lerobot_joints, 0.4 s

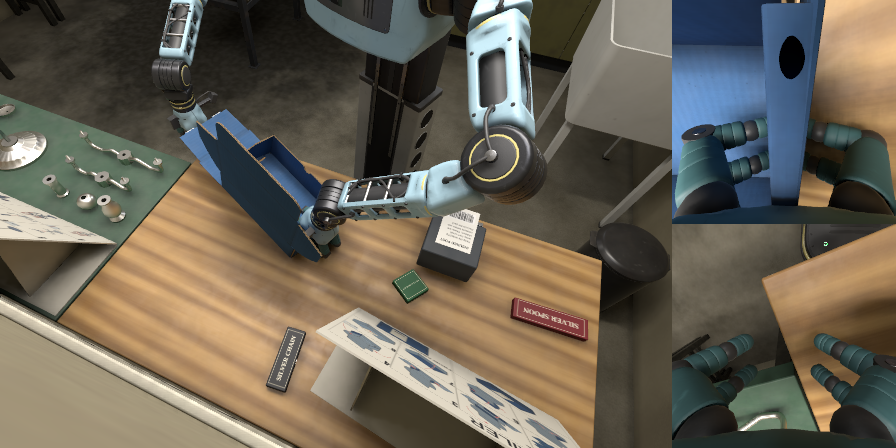R joints 18 61 -51 104 54 -71 -53, 372 -312 22, 0 0 -100, -2 100 0, 57, tips 19 -36 119, 19 36 119, -19 37 119, -19 -37 119. L joints 64 45 -114 102 69 -38 -26, 364 121 2, 1 -33 -94, -2 94 -33, 3, tips 19 11 106, 19 -9 106, -19 -9 107, -19 10 107. Torso joints 788. Base. Camera 662 478 776, -40 -37 -84, -69 73 0
{"right_j1.pos": 17.7, "right_j2.pos": 61.3, "right_j3.pos": -50.8, "right_j4.pos": 104.4, "right_j5.pos": 53.8, "right_j6.pos": -70.9, "right_j7.pos": -53.3, "right_grip.pos": 51, "right_thumb_x.pos": 18.6, "right_thumb_y.pos": -36.5, "right_thumb_z.pos": 119.1, "right_index_x.pos": 18.6, "right_index_y.pos": 36.3, "right_index_z.pos": 118.8, "right_middle_x.pos": -18.6, "right_middle_y.pos": 36.5, "right_middle_z.pos": 118.7, "right_ring_x.pos": -18.6, "right_ring_y.pos": -36.8, "right_ring_z.pos": 118.9, "left_j1.pos": 64.5, "left_j2.pos": 45.4, "left_j3.pos": -113.5, "left_j4.pos": 101.8, "left_j5.pos": 68.5, "left_j6.pos": -37.6, "left_j7.pos": -25.6, "left_grip.pos": 3, "left_thumb_x.pos": 18.6, "left_thumb_y.pos": 10.6, "left_thumb_z.pos": 106.4, "left_index_x.pos": 18.6, "left_index_y.pos": -8.9, "left_index_z.pos": 106.4, "left_middle_x.pos": -18.6, "left_middle_y.pos": -9.2, "left_middle_z.pos": 106.6, "left_ring_x.pos": -18.6, "left_ring_y.pos": 10.2, "left_ring_z.pos": 106.9, "t1.pos": 788.3, "forward.pos": 0.0, "left.pos": 0.0, "turn_left.pos": 0.0}

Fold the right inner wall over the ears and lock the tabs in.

{"right_j1.pos": 19.8, "right_j2.pos": 61.8, "right_j3.pos": -49.7, "right_j4.pos": 111.5, "right_j5.pos": 54.5, "right_j6.pos": -77.2, "right_j7.pos": -48.6, "right_grip.pos": 51, "right_thumb_x.pos": 18.5, "right_thumb_y.pos": -36.6, "right_thumb_z.pos": 118.6, "right_index_x.pos": 18.6, "right_index_y.pos": 36.5, "right_index_z.pos": 118.3, "right_middle_x.pos": -18.6, "right_middle_y.pos": 36.1, "right_middle_z.pos": 118.1, "right_ring_x.pos": -18.6, "right_ring_y.pos": -37.0, "right_ring_z.pos": 118.4, "left_j1.pos": 66.5, "left_j2.pos": 38.0, "left_j3.pos": -114.3, "left_j4.pos": 101.3, "left_j5.pos": 61.8, "left_j6.pos": -51.5, "left_j7.pos": -13.8, "left_grip.pos": 0, "left_thumb_x.pos": 18.6, "left_thumb_y.pos": 3.3, "left_thumb_z.pos": 100.6, "left_index_x.pos": 18.6, "left_index_y.pos": 2.9, "left_index_z.pos": 97.2, "left_middle_x.pos": -18.6, "left_middle_y.pos": 2.7, "left_middle_z.pos": 96.5, "left_ring_x.pos": -18.6, "left_ring_y.pos": -3.1, "left_ring_z.pos": 95.8, "t1.pos": 788.3, "forward.pos": 0.1, "left.pos": 0.0, "turn_left.pos": 0.0}
